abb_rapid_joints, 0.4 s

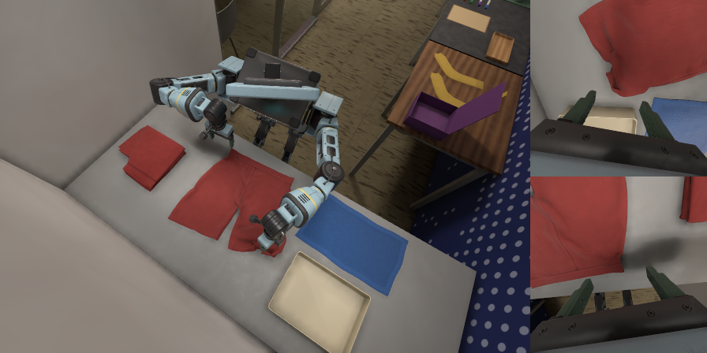R joints 142 35 -77 121 -66 102 -92, 389 -125 968, -1 -1 -100, 1 -100 1, 93. L joints 135 26 -85 51 87 -101 -84, 689 280 936, 8 5 -100, -94 32 -5, 77. Torso joints 278. Base. Camera 870 302 1907, -40 -16 -90, -45 89 4
T_ROB_R: MoveAbsJ [141.6,35.5,-77.2,120.6,-65.8,102.1,-91.6], vmax, fine, tool0;
T_ROB_R: g_MoveTo 93.2;
T_ROB_L: MoveAbsJ [135.4,26.2,-85.0,51.4,86.8,-100.6,-84.0], vmax, fine, tool0;
T_ROB_L: g_MoveTo 77.1;
Set_torso [278.1];
Set_base [0.0,0.0,0.0];

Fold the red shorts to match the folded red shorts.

T_ROB_L: MoveAbsJ [134.1,26.0,-85.3,52.2,83.2,-95.8,-99.8], vmax, fine, tool0;
Set_base [-0.1,-0.1,0.0];
